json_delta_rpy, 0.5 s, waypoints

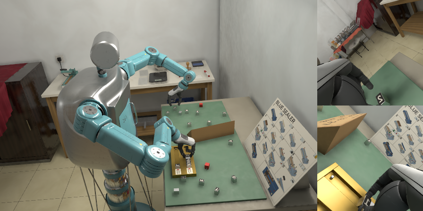R 415 -25 44, 0 -2 -100, 99 14 0, 8, tips 15 30 124, 15 61 125, 6 45 63. L 309 476 59, -1 0 -100, 99 12 -1, 23, tips 15 -21 124, 15 -73 125, 6 -43 74. Base. Camera 498 -1062 912, -17 86 -48, 99 14 -10

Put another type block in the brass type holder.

{"right": {"position": {"x": -0.4, "y": -5.0, "z": -1.1}, "rotation": {"roll": 0.0, "pitch": -0.6, "yaw": 0.0}, "grip": 0.00, "thumb": {"thumb_x": 1.2, "thumb_y": 16.6, "thumb_z": -5.1}, "index": {"index_x": 2.4, "index_y": -15.3, "index_z": -5.3}, "middle": {"middle_x": 0.0, "middle_y": 0.1, "middle_z": 0.0}}, "left": {"position": {"x": 0.0, "y": 0.5, "z": -1.4}, "thumb": {"thumb_x": 0.1, "thumb_y": -1.0, "thumb_z": 0.0}, "index": {"index_x": 0.0, "index_y": 0.9, "index_z": -0.1}, "middle": {"middle_x": 0.1, "middle_y": 0.4, "middle_z": -0.4}}, "base": {"forward": -0.1, "left": 0.2, "turn_left": 0.0}}
